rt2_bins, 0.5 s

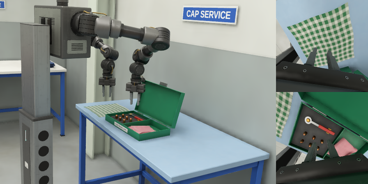R 406 -248 132, -1 0 -100, 57 -82 0, 32. L 426 81 105, 0 0 -100, 76 -65 0, 32. Base. Camera -833 -1734 659, 63 74 -23, 77 -64 5

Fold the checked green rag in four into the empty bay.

0 147 213 112 126 134 194 180 198 160 107 129 130 195 181 128 128 128
